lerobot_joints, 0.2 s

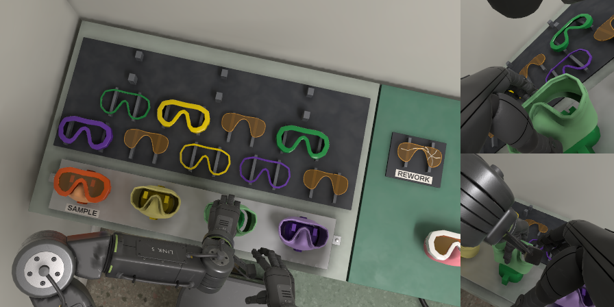R joints 126 30 -100 144 -111 66 -47, 339 31 255, -1 46 -89, 100 3 0, 81, tips 12 -9 104, 18 87 105, 3 88 106, -10 88 102, -23 85 88. L joints 114 40 -119 134 55 -71 103, 440 98 137, 0 -2 -100, -100 2 0, 60, tips 13 -3 105, 17 -76 106, 4 -75 105, -10 -77 102, -23 -72 92. Torso joints 654. Base. Camera 446 114 1146, 14 2 -99, 21 -98 1
{"right_j1.pos": 126.3, "right_j2.pos": 29.9, "right_j3.pos": -99.8, "right_j4.pos": 144.2, "right_j5.pos": -111.3, "right_j6.pos": 65.6, "right_j7.pos": -46.6, "right_grip.pos": 100, "right_thumb_x.pos": 12.3, "right_thumb_y.pos": -8.7, "right_thumb_z.pos": 103.8, "right_index_x.pos": 17.6, "right_index_y.pos": 87.1, "right_index_z.pos": 104.9, "right_middle_x.pos": 3.3, "right_middle_y.pos": 87.7, "right_middle_z.pos": 105.5, "right_ring_x.pos": -10.4, "right_ring_y.pos": 88.2, "right_ring_z.pos": 102.3, "right_little_x.pos": -23.1, "right_little_y.pos": 84.6, "right_little_z.pos": 87.6, "left_j1.pos": 114.4, "left_j2.pos": 39.5, "left_j3.pos": -118.9, "left_j4.pos": 134.2, "left_j5.pos": 55.4, "left_j6.pos": -70.8, "left_j7.pos": 102.8, "left_grip.pos": 74, "left_thumb_x.pos": 12.8, "left_thumb_y.pos": -2.8, "left_thumb_z.pos": 105.0, "left_index_x.pos": 17.4, "left_index_y.pos": -75.6, "left_index_z.pos": 105.6, "left_middle_x.pos": 3.7, "left_middle_y.pos": -75.2, "left_middle_z.pos": 105.1, "left_ring_x.pos": -10.5, "left_ring_y.pos": -76.8, "left_ring_z.pos": 102.1, "left_little_x.pos": -23.0, "left_little_y.pos": -72.3, "left_little_z.pos": 92.0, "t1.pos": 654.1, "forward.pos": 0.0, "left.pos": 0.0, "turn_left.pos": 0.0}

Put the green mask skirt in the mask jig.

{"right_j1.pos": 126.3, "right_j2.pos": 29.9, "right_j3.pos": -99.8, "right_j4.pos": 144.2, "right_j5.pos": -111.3, "right_j6.pos": 65.6, "right_j7.pos": -46.6, "right_grip.pos": 100, "right_thumb_x.pos": 12.1, "right_thumb_y.pos": -8.7, "right_thumb_z.pos": 103.5, "right_index_x.pos": 17.5, "right_index_y.pos": 86.5, "right_index_z.pos": 104.7, "right_middle_x.pos": 3.4, "right_middle_y.pos": 87.9, "right_middle_z.pos": 105.5, "right_ring_x.pos": -10.3, "right_ring_y.pos": 88.6, "right_ring_z.pos": 102.3, "right_little_x.pos": -23.5, "right_little_y.pos": 86.3, "right_little_z.pos": 86.5, "left_j1.pos": 113.0, "left_j2.pos": 38.7, "left_j3.pos": -119.8, "left_j4.pos": 133.8, "left_j5.pos": 53.3, "left_j6.pos": -71.4, "left_j7.pos": 103.5, "left_grip.pos": 56, "left_thumb_x.pos": 12.2, "left_thumb_y.pos": -20.7, "left_thumb_z.pos": 104.1, "left_index_x.pos": 17.4, "left_index_y.pos": -67.9, "left_index_z.pos": 105.8, "left_middle_x.pos": 3.7, "left_middle_y.pos": -68.6, "left_middle_z.pos": 104.9, "left_ring_x.pos": -10.3, "left_ring_y.pos": -74.4, "left_ring_z.pos": 102.1, "left_little_x.pos": -23.0, "left_little_y.pos": -72.3, "left_little_z.pos": 92.0, "t1.pos": 654.1, "forward.pos": 0.0, "left.pos": 0.0, "turn_left.pos": 0.0}
